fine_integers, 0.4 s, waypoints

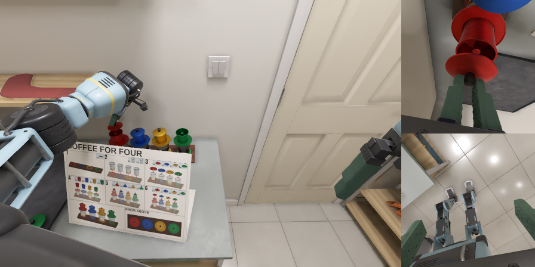R 300 -197 414, 0 0 -100, -14 -99 0, 110. L 593 535 204, -15 55 -82, -97 -25 1, 12. Base. Head 15 40. Camera 136 22 619, 74 20 -64, 26 -97 0
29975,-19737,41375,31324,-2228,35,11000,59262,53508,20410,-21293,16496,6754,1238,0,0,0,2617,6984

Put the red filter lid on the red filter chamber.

29960,-19765,41379,31324,-2228,35,11000,58602,53911,19256,-21637,16141,6843,3,3,-5,0,2587,6977
